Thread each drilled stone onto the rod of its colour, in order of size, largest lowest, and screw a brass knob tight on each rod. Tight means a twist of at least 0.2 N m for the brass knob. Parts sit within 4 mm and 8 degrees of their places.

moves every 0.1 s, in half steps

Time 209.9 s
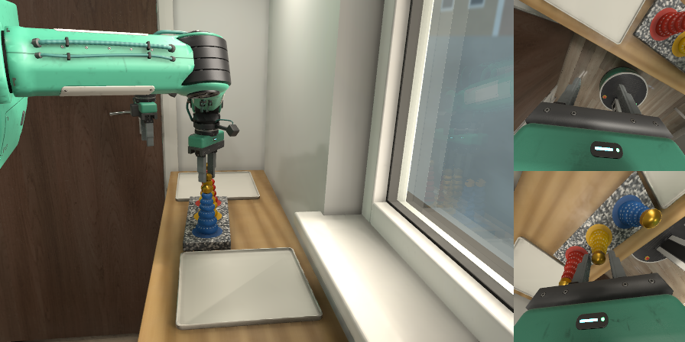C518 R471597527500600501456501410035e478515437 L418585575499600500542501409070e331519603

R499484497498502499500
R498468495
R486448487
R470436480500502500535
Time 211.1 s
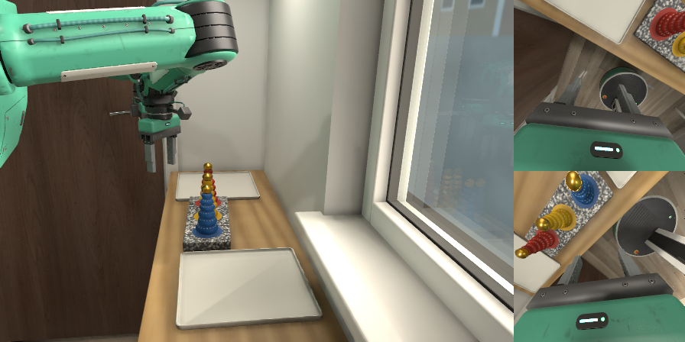C518 R444584511501600500455500411070e481502431 L418584575499600500542501409070e331519603

R472498483
R480498486
R487498490
R490498493
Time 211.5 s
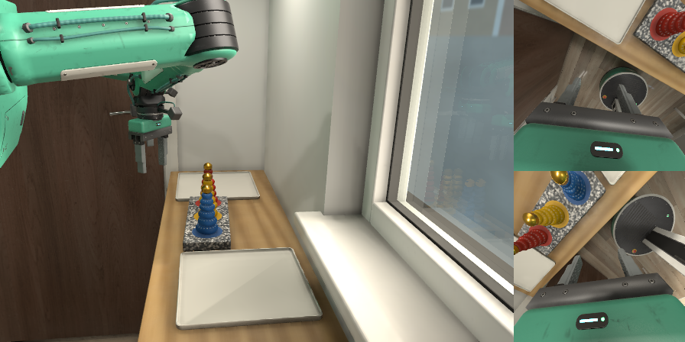C518 R438584508500600500455500411070e481501430 L418585575499600500542501409070e331519603

hold
hold
hold
hold
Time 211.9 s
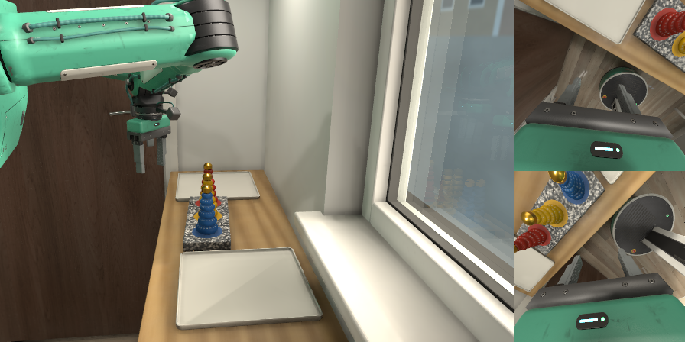C518 R438584508500600500455500411070e481501431 L418585575499600500542501409070e331519603

hold
hold
hold
hold
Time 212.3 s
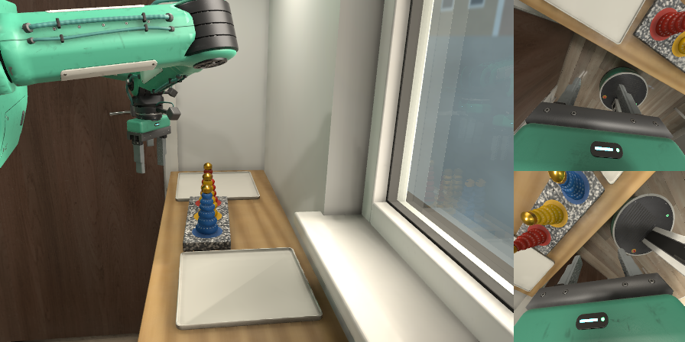C518 R438584508500600500455500411070e481501431 L418585575499600500542501409070e331519603

done
